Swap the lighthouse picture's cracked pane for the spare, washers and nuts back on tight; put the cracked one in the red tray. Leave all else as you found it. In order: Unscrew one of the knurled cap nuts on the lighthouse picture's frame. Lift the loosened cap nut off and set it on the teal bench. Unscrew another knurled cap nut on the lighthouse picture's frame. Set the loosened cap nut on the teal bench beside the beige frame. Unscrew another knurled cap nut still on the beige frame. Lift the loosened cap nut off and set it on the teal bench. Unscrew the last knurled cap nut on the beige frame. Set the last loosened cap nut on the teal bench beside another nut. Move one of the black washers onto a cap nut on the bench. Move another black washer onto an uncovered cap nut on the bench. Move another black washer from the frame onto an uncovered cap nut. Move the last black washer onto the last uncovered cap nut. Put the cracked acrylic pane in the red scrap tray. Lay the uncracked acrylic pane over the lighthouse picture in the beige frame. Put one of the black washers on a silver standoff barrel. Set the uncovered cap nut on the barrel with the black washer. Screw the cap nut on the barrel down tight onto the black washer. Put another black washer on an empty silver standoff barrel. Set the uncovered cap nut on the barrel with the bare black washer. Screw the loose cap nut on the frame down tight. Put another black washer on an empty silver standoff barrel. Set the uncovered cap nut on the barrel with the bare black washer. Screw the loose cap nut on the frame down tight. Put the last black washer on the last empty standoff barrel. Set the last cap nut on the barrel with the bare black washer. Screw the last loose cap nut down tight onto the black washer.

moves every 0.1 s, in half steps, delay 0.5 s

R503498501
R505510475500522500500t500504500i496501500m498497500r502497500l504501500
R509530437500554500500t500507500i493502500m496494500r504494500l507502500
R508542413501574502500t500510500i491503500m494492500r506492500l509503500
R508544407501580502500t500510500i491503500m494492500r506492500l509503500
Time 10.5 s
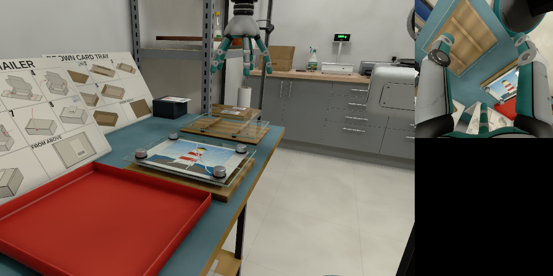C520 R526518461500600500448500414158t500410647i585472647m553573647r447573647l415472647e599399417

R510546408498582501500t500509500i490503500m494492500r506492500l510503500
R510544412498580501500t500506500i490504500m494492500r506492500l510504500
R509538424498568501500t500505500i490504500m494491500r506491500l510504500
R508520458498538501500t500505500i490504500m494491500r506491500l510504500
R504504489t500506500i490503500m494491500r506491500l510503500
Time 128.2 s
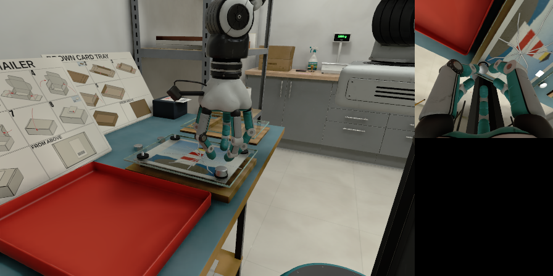C520 R509552377500600501576500565040t500472646i527491646m517523646r484522646l473491646e570410401

R500548500
R500550500
R503536501t500501500i499500500m499499500r501499500l501500500
R503518501t500504500i496501500m497496500r503496500l504501500
R503504501498498501500
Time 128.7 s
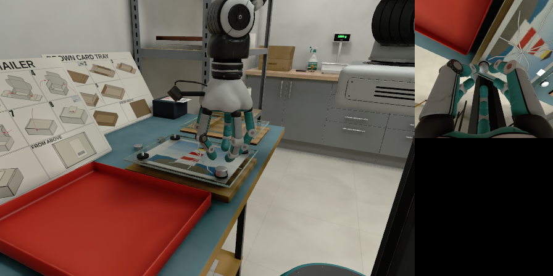C520 R509552377500600500576500565040t500472646i527491646m517523646r484522646l473491646e569410400

Rt500504500i496501500m497496500r503496500l504502500
Rt500504500i495502500m497496500r503496500l505502500
Rt500504500m497496500r503496500
Rt500504500i495502500m497496500r503496500l505501500
Rt500504500i495502500m497496500r503496500l505501500
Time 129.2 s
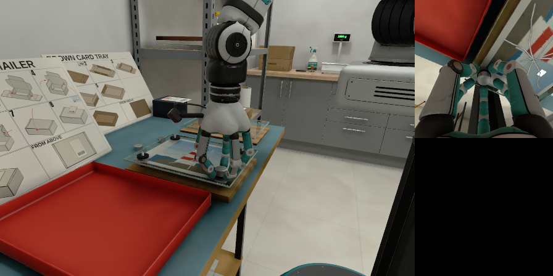C520 R509563377500600500576500565037t500474646i526492646m516522647r485521646l474491647e563416398

Rt500504500i495502500m500499500r500499500l505502500
R503498501500494500500t500501500i498500499m499498499r501498499l501501499
R502498499500456500500t500504498i493502496m495493496r505494496l506502496
R502498499500418500500t500508496i487504493m491488493r509489493l512504493
R502498499500400500500t500511494i483504491m490485491r512486491l515505492
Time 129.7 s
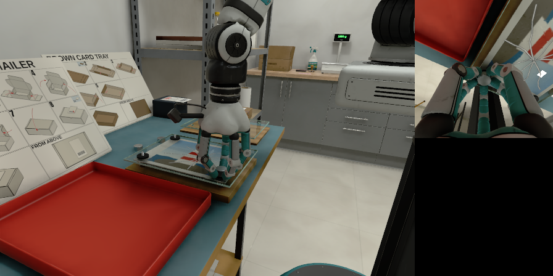C520 R509563377500600500576500565024t500480646i520494647m512516647r489516647l480494647e563416398

R502496499500396500500t500510494m491486491r511487491
R502496499500396500500r512488491
R504496500498396501500i484503491
R504496500498396501500t500509495r512489491
R503496501500396500500l513504492
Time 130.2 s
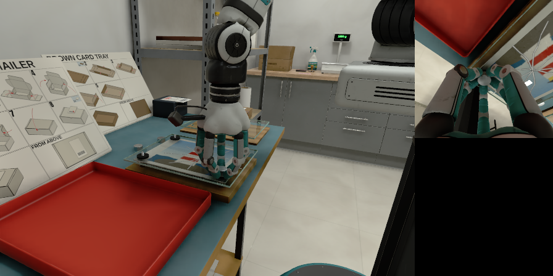C520 R509563377500600500551500586021t500482647i519495647m510515647r489514647l483494646e563416398

R504496500500396500500
R504496500500398500500
R504496500500398500500
R504496500499396498500
R503496501499396498500
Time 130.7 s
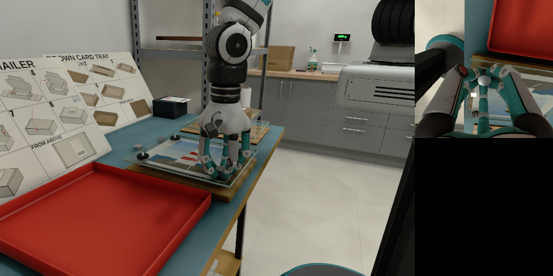C520 R509563377500600500457500590019t500483646i518495647m510515647r489514647l484495646e563416398

R503496501500396500500
R504496503500396500500r513490491l513504493
R504496503500396500500
R503496501500396500500
R503496501500396500500
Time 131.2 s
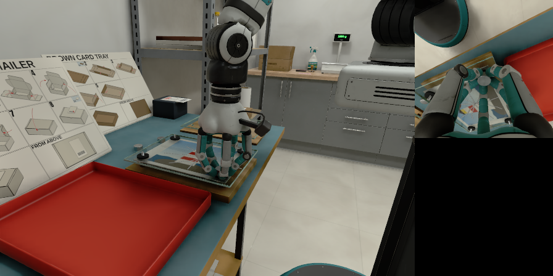C520 R509563377500600500401500514019t500483646i518495647m510515647r489514647l483495646e563416398

R504496503500398500500
R503496501500398500500
R503496501500396500500
R501496502501396502500
R501496502501396502500
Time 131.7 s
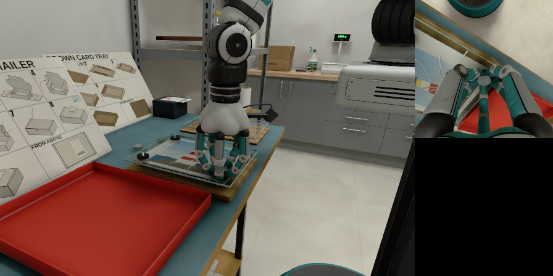C520 R509563378500600500433500425019t500483646i518495647m510515647r489514646l483495646e563416398

R501496502500396500500
R501496502500396500500
R501496502501396502500
R500496500501396502500
R500496500500396500500
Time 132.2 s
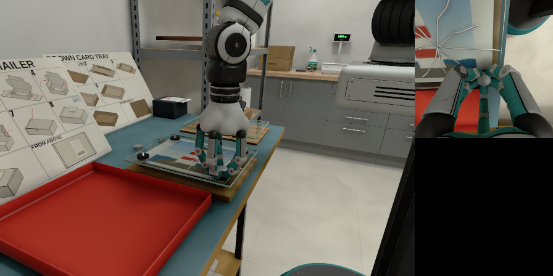C520 R509563378500600500524500403019t500483646i518495647m511515647r490514646l483495646e563416398

R500496500500416500500t500505497i491502495m495492495r508494495l507502496
R501496502498458501500t500501500i499500500m499499500r501499500l501500500
Rt500499500i501500500m500501500r500501500l499500500
R501496502500502500500r500501500
R501498502501524502500t500499499m501500499r500501499l499500499
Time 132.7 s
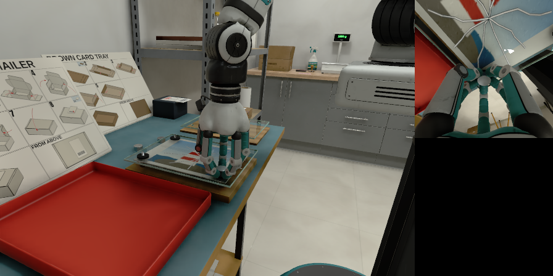C520 R509563377500600500594500467019t500483646i518495647m511515647r490514646l483495646e563416398

R503498501501562502500i501499499m501500499
R503496501500592500500t500496500i504498500m503503499r498503499l496498500
R503498501500602500500t500494500i505498500m503505499r496505499l494497500
R503498501500604500500t500495501m503505500l496498501
R503498501500604500500m501502500r498503500
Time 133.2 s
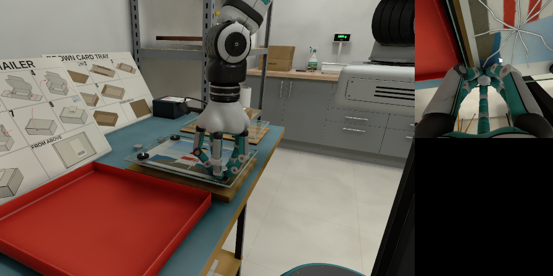C520 R509562377501600500600500504023t500481646i520494647m511516647r488515647l481495647e563416398

R503498501500602500500r500501501
R503498501500602500500
R503498501500604500500
R503498501500604500500
R503498501500602500500
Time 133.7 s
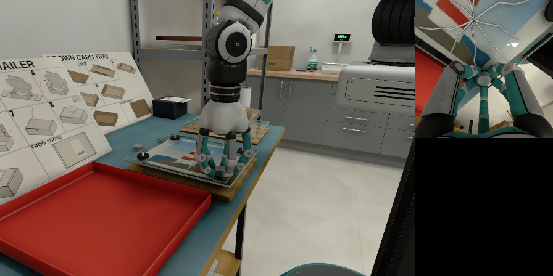C520 R509562378500600500572500431034t500476646i523493647m515520646r485520646l476493646e563416398

R503498501500602500500
R503498501500604500500
R503498501500604500500
R503498501500602500500
R503498501500602500500
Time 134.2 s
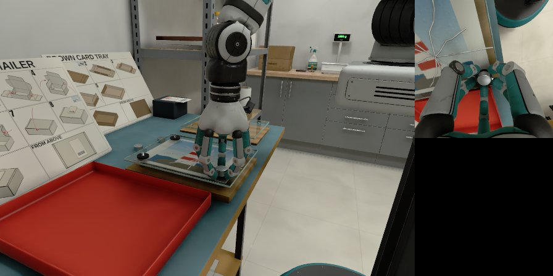C520 R509562378500600500483500401035t500475647i524492647m515521646r485521647l476493647e563416398

R502498499500604500500
R502498499500604500500
R503498501501602502500
R503498501501602502500
R503498501500604500500
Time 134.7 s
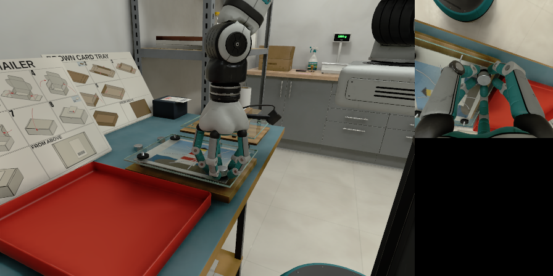C520 R509562378500600500409500459035t500475647i524492647m515521646r485521647l476493647e563416398

R503498501500604500500
R503498501500604500500
R502498499498602501500
R500498500499602503500
R501498502500604500500
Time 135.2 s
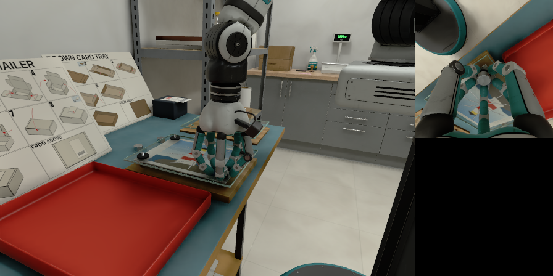C520 R509562377500600501415500553035t500475647i524492647m515521646r485521647l476493647e563416398

R503498501500604500500
R503498501500602500500
R503498501500600500500t500501500i499500500r501499500l502500500
R503498501500568500500t500505500i496501500m498497501r503496500l505501500
Rt500505500i495501500r503495500l505502500
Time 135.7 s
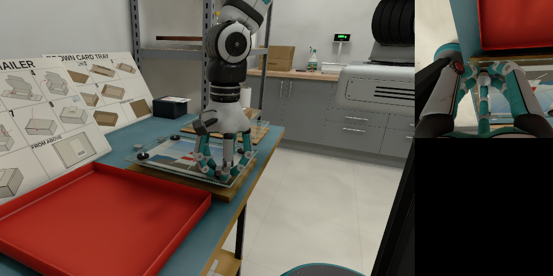C520 R509562377500600500496500600035t500475647i524492647m515521646r485521647l476493647e563416398

Rt500505500i495502500m497496500r503495500l505502500
Rt500502499i498501499r501498499l501501499
Rt500504498i495502497m496495497r503495497l506502497
Rt500507497i490503495m494491495r506491495l511503495
R503498501500496500500t500510495i486505492m491488492r509487492l516505492
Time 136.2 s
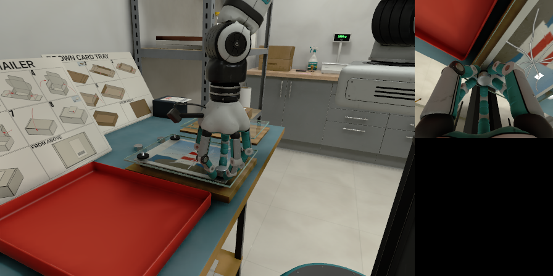C520 R509562377500600500574500567033t500476647i523492647m515520646r486520647l478493647e563416398

R503496501500464500500
R503496501500424500500i486504493l514505492
R503496501500402500500r509490493
R503494501500398500500
R503494501500396500500
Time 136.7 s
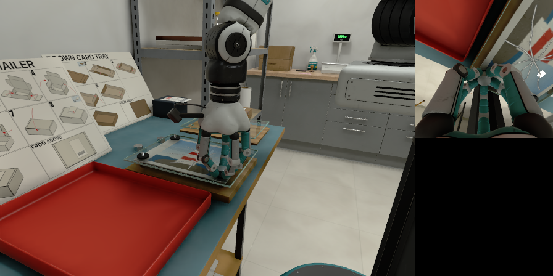C520 R509563377500600500575500566021t500482646i518494646m511515646r489515646l483494646e563416398

R501496502498396501500
R501496502498396501500
R501494502501396502500
R503494501501396502500
R502496499500398500500
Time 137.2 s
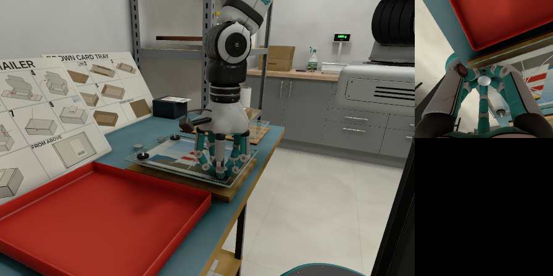C520 R509563377501600500508500600020t500483645i518495646m511515646r489514646l483495646e563416398

R501496502500398500500
R501494502500396500500
R503494501500396500500i486502493r510490493
R502496499500396500500
R503496501500396500500
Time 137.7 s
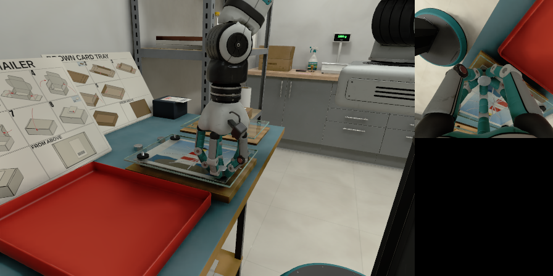C520 R509563377500600500421500562020t500483645i518495646m511515645r489514646l483495646e563416398

R503494501500396500500
R503496501500396500500
R503496501500396500500
R503494501500396500500
R503494501500396500500
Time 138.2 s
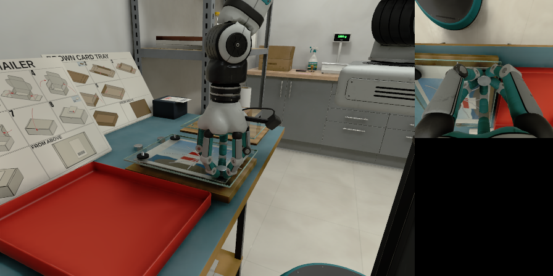C520 R509563378500600500405500469020t500483645i518494646m511515645r489514646l483495646e563416398

R503496501500396500500
R503496501498398501500
R503494501498398501500
R503494501500396500500
R503496501500396500500
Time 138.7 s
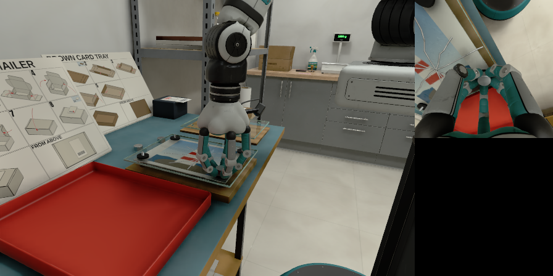C520 R509563378500600500473500404020t500483645i518494646m511515645r490514646l483495646e563416398

R503496501500396500500i486503492m493490494l514505492
R503494501501396502500
R503494501500396500500
R503494501500410500500t500505497i491502495m495493496r506493495l509503495
R503496501500450500500t500501499i498501499m499498499r501498499l502501499
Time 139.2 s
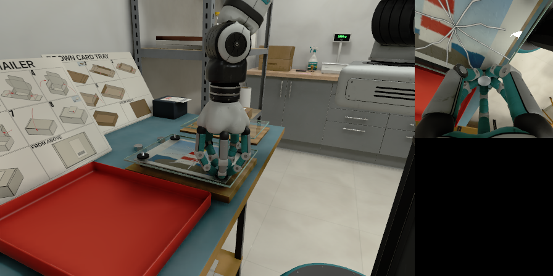C520 R509563378500600500565500424020t500483645i518494646m511515645r490514646l483495646e563416398

Rt500499500i501500500m500501500r499500500l499500500
Rr500501500
R503496501498516501500t500499500m500501500r500501500
R503496501500554500500i501499500m501501500l499500500
R503496501500588500500t500497499i503498499m502503499r498503499l497499499
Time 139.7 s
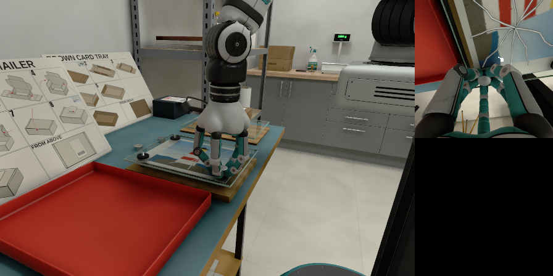C520 R509562377500600500600500503021t500483645i518494646m512515646r489515646l483495646e563416398

R503498501500602500500t500496499m503503499r498503499l496498499
R503498501500604500500t500497500i502499500m502502500l497499500
R503498501500602500500t500498501i502500501r498502501l497499501
R503498501500602500500t500498501i502500501m500501501l498499501
R503498501500604500500r499501501
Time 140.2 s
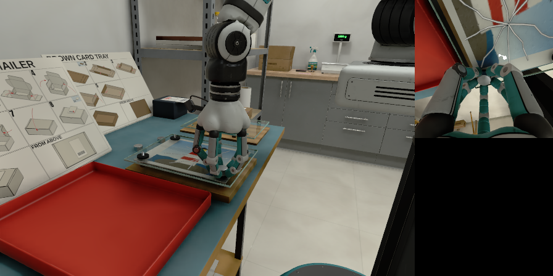C520 R509562377500600500598500478025t500480646i520494646m513517646r488517647l481494646e563415398

R503498501500604500500
R503498501500602500500
R503498501500602500500
R503498501500604500500
R503498501500604500500
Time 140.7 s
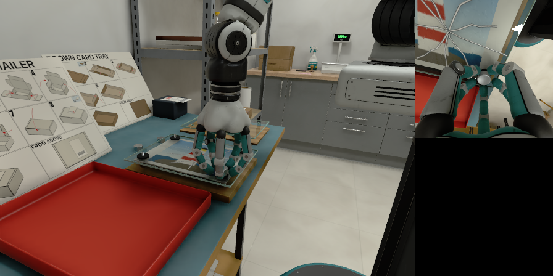C520 R509562377500600500536500407033t500476646i523492646m515520646r485520647l477493646e563415398

R503498501500602500500
R503498501500602500500
R503498501500604500500
R503498501500604500500
R502498499500602500500
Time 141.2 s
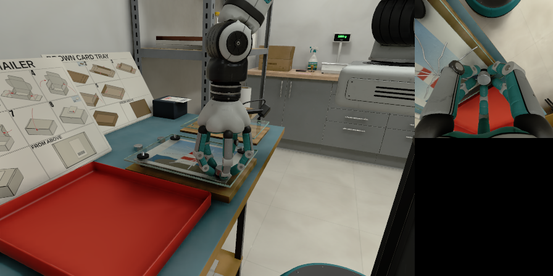C520 R509562378500600500442500418034t500475646i524492646m515520646r485520647l476492646e563415398

R502498499500602500500
R503498501500604500500
R501498502500604500500
R501498502498604501500
R503498501499602503500
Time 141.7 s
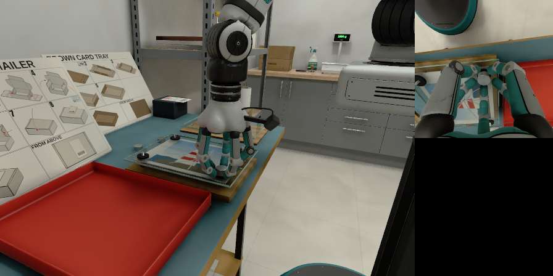C520 R509562378500600500400500502034t500475646i524492646m515520646r485520647l476492647e563415398

R503498501501602502500
R502498499500604500500
R502498499500604500500
R503498501500602500500
R503498501500602500500
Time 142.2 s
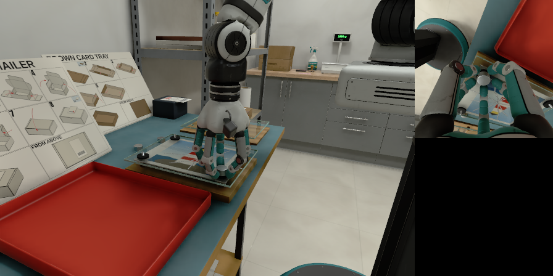C520 R509562377500600500446500584034t500475646i524492646m515520646r485520647l476492647e563415398

R501498502500602500500t500499501r501499500
R501498502500576500500t500503501i497501501m498497500r503497500l503501500
R503498501t500504500m497496500r503496499l505501500
R503498501500506500500t500506500i496501500r503495500
Rt500505500i495502500m497496500r502497500l505501500
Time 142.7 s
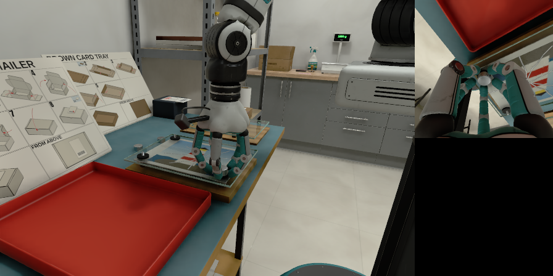C520 R509562377500600500539500592034t500475646i524492646m515520646r485520647l476492647e563415398

Rt500503499i495502498m498496498r503496498l504502498
Rt500505496i491503495m495493495r506492494l508503495
Rt500507496i490503494m494491494r507490494l510504494
R502496499501472502500t500507496i490503494m494492494r507491494
R502496499499430503500m493492495r507491494l510504495
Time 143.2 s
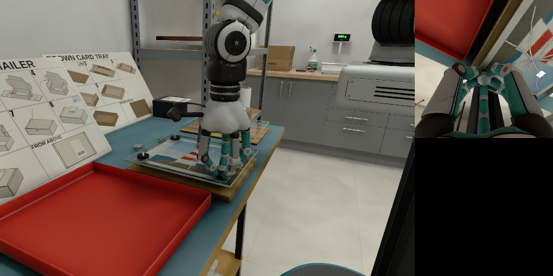C520 R509562377501600500575500566025t500480647i520493647m512517647r488516647l480493647e563415398

R503496501498404501500i489503494m493491494r508490493l511504494
R503494501500398500500t500507496i488503493m492490493r508489492l511504493
R503494501500396500500
R503494501500396500500i488503494m493490494r508490493l511505494
R503494501500396500500
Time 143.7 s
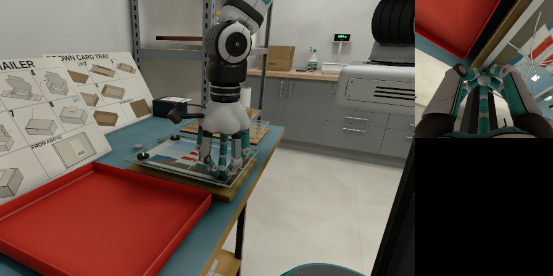C520 R509562377500600500563500578021t500482645i517495645m511515645r489515646l483494645e563416398

R503494501500396500500
R503494501500398500500
R503494501500398500500
R503494501500396500500
R503494501500396500500
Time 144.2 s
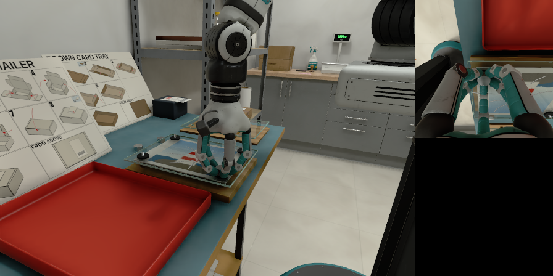C520 R509562377500600500472500596020t500482645i517495645m511515645r489514645l483493645e563416398

R503494501500396500500
R503494501500396500500i488502493m493491494l511506493
R503494501500396500500
R501494502500396500500
R501494502500396500500
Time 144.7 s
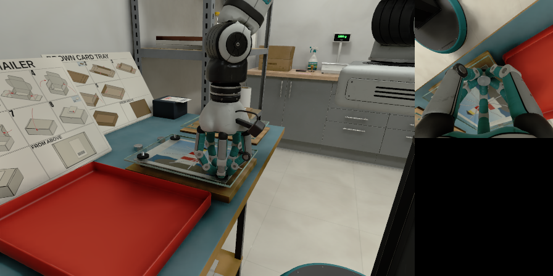C520 R509562377500600500405500530020t500482645i517495646m511515645r489514645l483493645e563415398

R503494501500396500500
R503494501500396500500
R503494501500398500500
R503494501500398500500
R503494501500396500500
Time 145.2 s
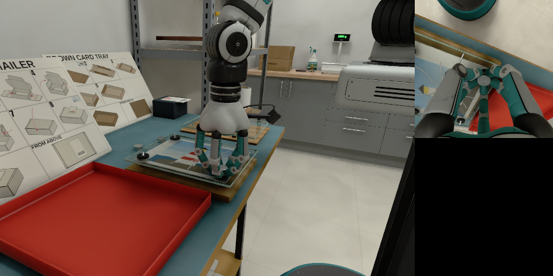C520 R509562378500600500422500437020t500482645i517494645m511515645r489514645l483494645e563415398

R502494499500396500500
R502494499500396500500
R503494501498396501500
R503494501498396501500
R502494499500396500500
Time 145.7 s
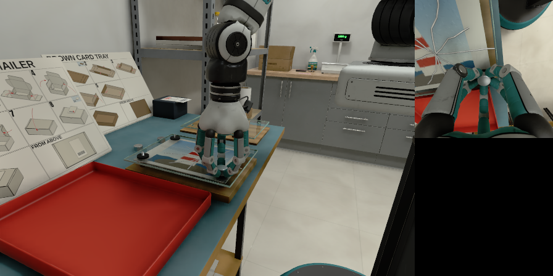C520 R509562378500600500509500400020t500482645i517494645m511515645r489514645l483494645e563415398

R502494499501396502500
R503494501501404502500t500505497i491502495m494493495r506492495l508504495
R503494501500442500500t500502500i497501499m498498499r502497499l503501499
Rt500499500i501500500m500501500r500501500l499500500
hold
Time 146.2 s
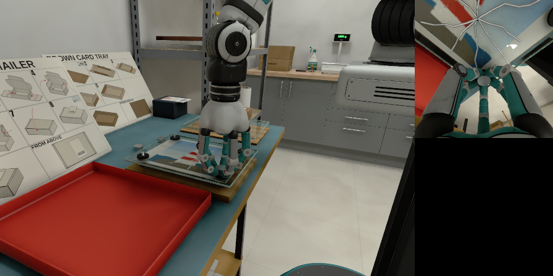C520 R509562378500600500588500452020t500482645i517494645m511515645r489514645l483494645e563415398

R503496501500510500500t500499499m501500499r500501499
R503496501500546500500i500499499m501500499r500500499l499500499
R503498501500582500500t500497500i503499500m502502500r498502500l497499500
R503498501500600500500t500497500m501503500r498502500l497499500
R503498501500602500500t500498500m501502500l498499500
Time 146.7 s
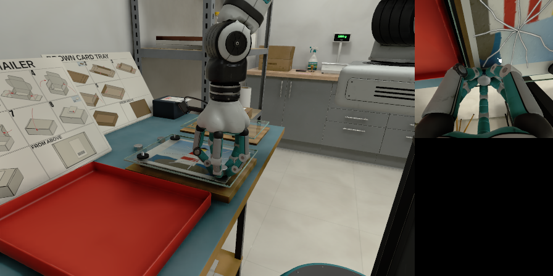C520 R509562377500600500600500506023t500481646i519494646m512516646r488516646l482493646e563415398

R503498501501602502500t500498500i502499500m501502500r499502500l499500500
R503498501501604502500t500498501m501501501l498500501
R503498501500604500500t500498501i502499501m501501501r499502501
R503498501500604500500m501501501
R503498501500602500500l499500501
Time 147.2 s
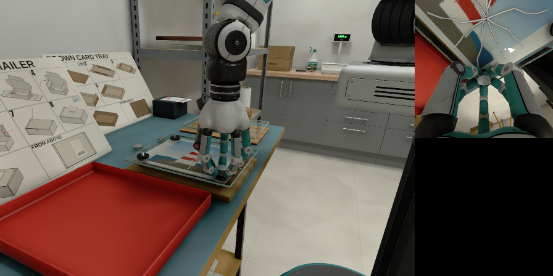C520 R509562377500600500584500446029t500478645i521493646m514518645r487518646l479493645e563415398

R503498501500602500500t500499500i501500500
R503498501500604500500
R503498501500604500500m500501500
R503498501500602500500
R503498501500602500500
